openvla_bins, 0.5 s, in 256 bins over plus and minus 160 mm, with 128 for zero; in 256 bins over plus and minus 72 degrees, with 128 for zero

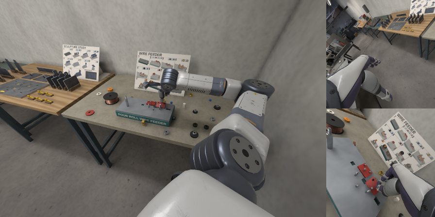R -8 -49 701, -1 73 68, -18 -67 72, 0, tips 15 40 124, 17 52 126, 7 44 74, -10 40 66, -21 39 59. L -591 22 -130, 0 77 64, 81 37 -45, 96, tips 15 12 123, 21 -106 124, 4 -106 125, -13 -107 122, -28 -104 102. Base. Head -55 40. Camera 508, 0 -77 -64

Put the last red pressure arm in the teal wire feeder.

128 128 128 128 128 128 22 128 121 128 128 136 128 128 128 128 128 128 128 128 128 128 128 128 128 128 128 128 255 128 128 128 128 128 128 128 128 128 128 128 128 128 128 128 128 128 128 128 128
